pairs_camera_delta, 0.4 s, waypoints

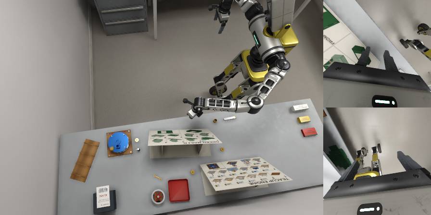R 386 -566 1298, -2 36 93, -15 -92 36, 110. L 213 50 1268, -1 36 93, 74 -63 25, 40. Base. Camera 1329, 2 -36 -93

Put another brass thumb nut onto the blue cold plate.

R: position x=-1 y=+0 z=+0 | L: position x=+0 y=+0 z=+0 rotation rx=+0.0 ry=+0.2 rz=-0.1 | base forward=-29 left=+0 turn_left=+0.0
